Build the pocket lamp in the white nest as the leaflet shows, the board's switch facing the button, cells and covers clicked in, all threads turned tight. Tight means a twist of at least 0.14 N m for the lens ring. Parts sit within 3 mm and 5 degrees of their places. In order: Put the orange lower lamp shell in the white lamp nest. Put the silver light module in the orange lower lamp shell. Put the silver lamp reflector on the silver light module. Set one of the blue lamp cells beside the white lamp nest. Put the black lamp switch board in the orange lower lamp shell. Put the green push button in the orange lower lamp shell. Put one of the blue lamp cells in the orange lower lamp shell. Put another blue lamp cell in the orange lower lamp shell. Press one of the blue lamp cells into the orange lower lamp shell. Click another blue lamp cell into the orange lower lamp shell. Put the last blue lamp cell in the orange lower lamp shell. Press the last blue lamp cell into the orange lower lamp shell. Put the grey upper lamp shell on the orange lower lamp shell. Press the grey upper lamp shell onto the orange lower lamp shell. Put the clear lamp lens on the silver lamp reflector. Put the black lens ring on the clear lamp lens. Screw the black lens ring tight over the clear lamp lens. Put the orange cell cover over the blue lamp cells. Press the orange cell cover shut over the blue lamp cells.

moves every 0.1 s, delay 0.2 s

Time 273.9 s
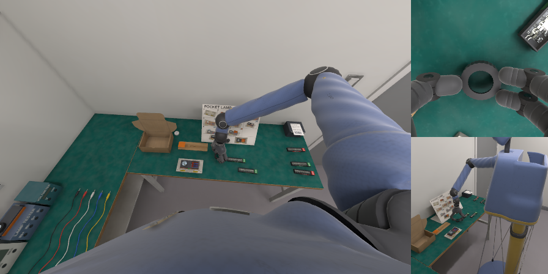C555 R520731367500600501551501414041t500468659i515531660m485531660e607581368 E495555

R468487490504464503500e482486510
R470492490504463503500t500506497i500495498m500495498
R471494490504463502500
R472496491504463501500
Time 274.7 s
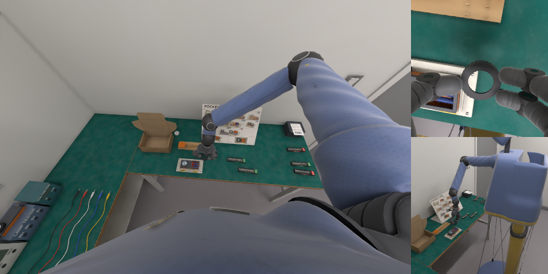C555 R493721360490599505599509507041t500468659i515531660m485531660e589573376 E495555

R470498490502463497500
R469497491501463496500
R468498490500464495500
R465497489500465495500
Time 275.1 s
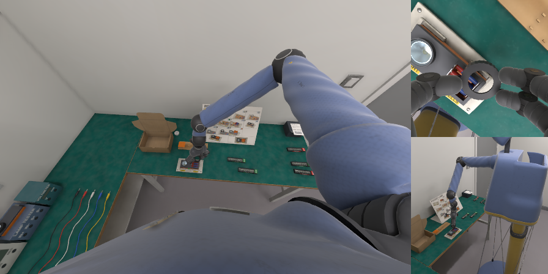C555 R481721356491600504579505561041t500468659i515531660m485531660e572571380 E495555

R465497490500467496500
R471500491500475497500
R478504493500484498500
R488503495500492499500
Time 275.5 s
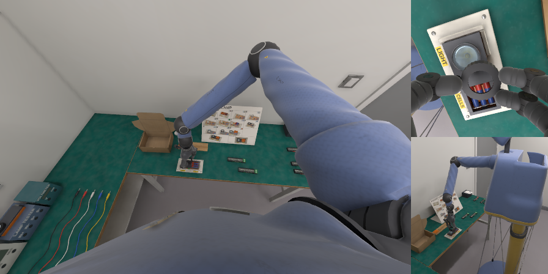C555 R467720352497600500537501593041t500468659i515531660m485531660e548566381 E495555

hold
hold
hold
R499500499499499500500
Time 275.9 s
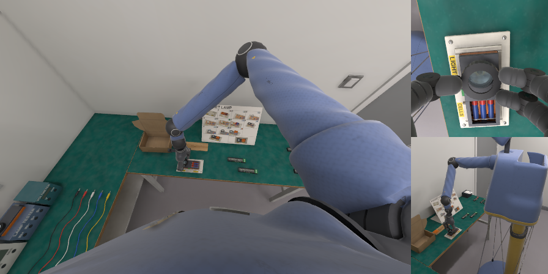C555 R461721350500600500522500598041t500468659i515531660m485531660e540566381 E495555

R498502499
R498504499e499501500
R499506498
R500505499
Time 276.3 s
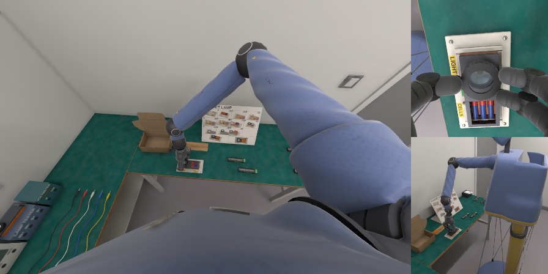C555 R461722350499600499521501598041t500468659i515531660m485531660e539566381 E495555

R500504499
hold
hold
R499501499500521500500
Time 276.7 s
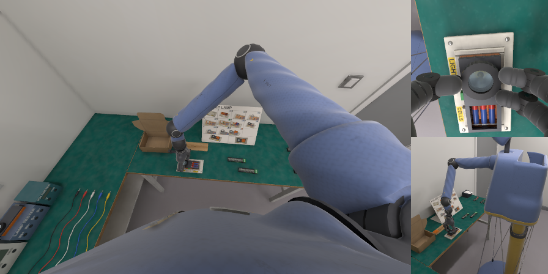C555 R461725350499600499521501598041t500468658i515531660m485531660e538568380 E495555

R499501500500542500500
R500500500500549500500
R500500499500550500500
R499501499500550499500
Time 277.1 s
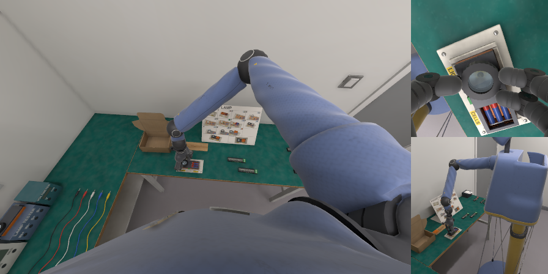C555 R461725350499600499550501587041t500468658i515531660m485531660e543572380 E495555

R499501500500550499500
R499500500500549499500e512520496
R500500500500549500500
R500500500501550500500
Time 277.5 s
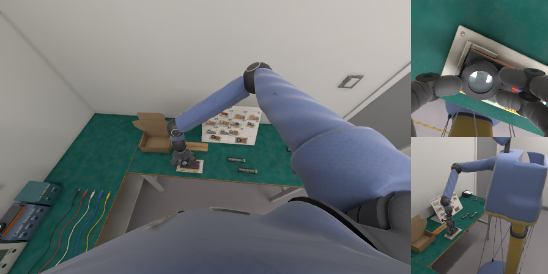C555 R460725350499600500598501519041t500468658i515531659m485531660e550583379 E495555

R500500500500550499500
R500500500500549499500
R500501500500549499500
R500501500500550499500e507518494
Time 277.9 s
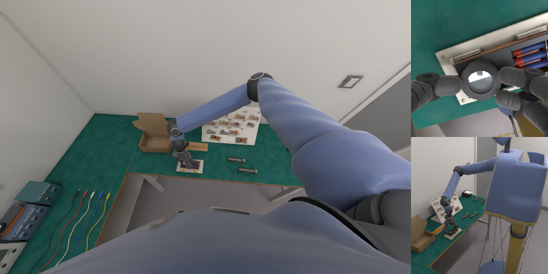C555 R460725350499600501584501446041t500468658i515531660m485531660e555592376 E495555

R500500500500549499500
R500500500500549499500
R500500500500549500500
R501500499500549500500
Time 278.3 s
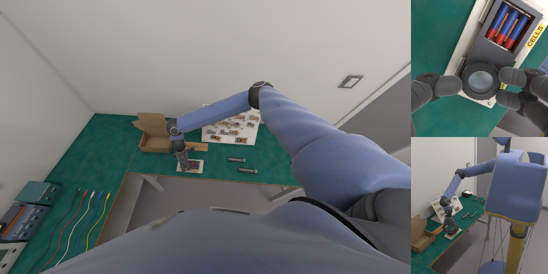C555 R460725351500600501524501403041t500468658i515531660m485531660e558600374 E495555

R501500499500549499500e505516493
R500500499500549499500
R500500499500549499500
R500500499500549499500
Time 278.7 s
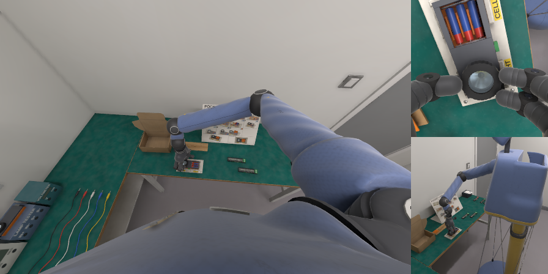C555 R461725351501600500450501413041t500468658i515532660m485531660e561608370 E495555

R500500499500549500500
R500501499500549500500e506513493
R500500499500548499500
R500500499500547499500
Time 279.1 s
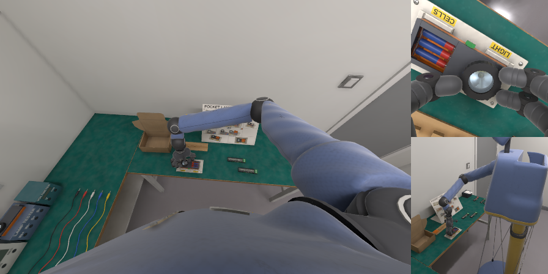C555 R461725351501600499404500471041t500468658i515532660m485531660e563616367 E495555

R500500499500546500500e503499500
R500500499500544500500e501492504
R500501499500543499500
R500500499500545499500
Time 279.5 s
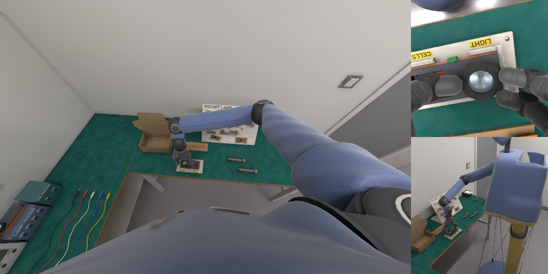C555 R461725350500600499406501534041t500468658i515532660m485531660e564618366 E495555

R500500499500542499500t500504499i500496499m500495499
R500500500500524500500t500501500i500499500m500499500
R500500500500507500500t500499500i500501500m500501500
Rt500498500i500503500m500503500
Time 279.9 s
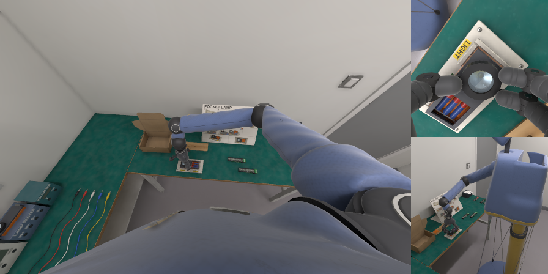C555 R461725350500600498451501587041t500468658i515531660m485531660e565621364 E495555

Rt500496501i500504503m500505502
R499500499
Rt500497501i500502501m500502501
Rt500498501
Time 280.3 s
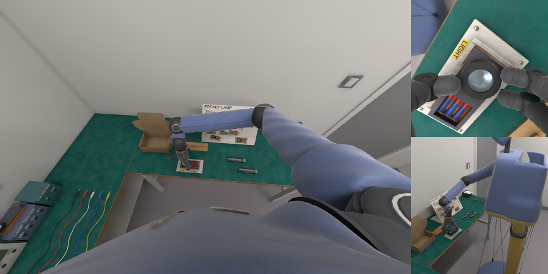C555 R461725350500600498453501588045t500466658i515534660m485534660e566622363 E495555

Rt500499501
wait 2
R499499499501480500500
R499499499501459500500e497488507
R500498500500452500500
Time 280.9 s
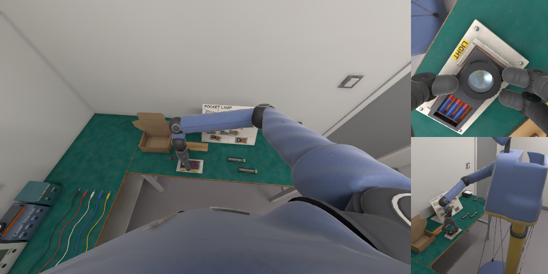C555 R461725350500600498452501588050t500463660i515536661m485535661e566622363 E495555

R499498500500451500500
R499499500500451500500e496485508
R499499500500452500500
R499499500500452500500
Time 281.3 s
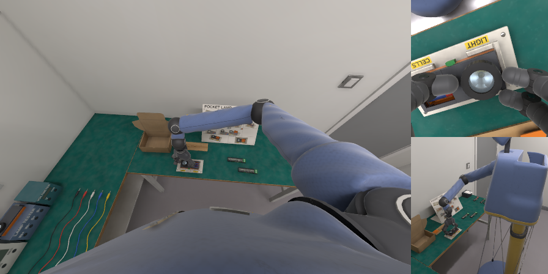C555 R461725350501600499411501546050t500463660i515536661m485535661e564617366 E495555

R500499499500451500500e496484508
R499499499500451500500
R498499500500452500500
R498499499500452500500
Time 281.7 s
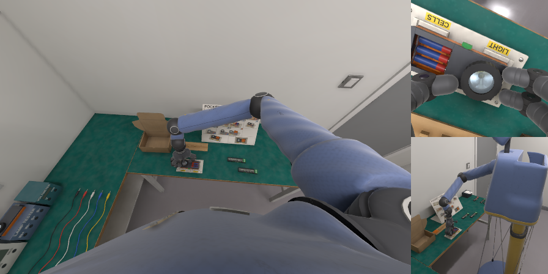C555 R461725351501600500404501473050t500463660i515536661m485535661e561610370 E495555

R499498499500452500500e495482507
R499499499500452500500
R499499499500452500500
R499499498499452500500e494481507
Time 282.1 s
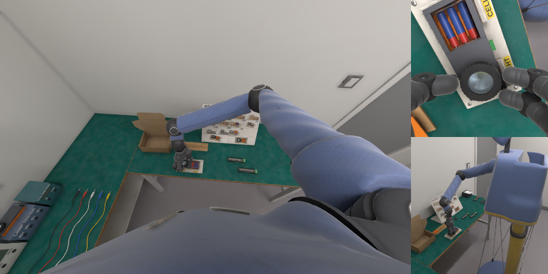C555 R461725351501600501456501410050t500463660i515536661m485535661e558603373 E495555

R498498499500451501500
R499499499500451501500
R500499498500452500500
R499498499500452500500e490478506
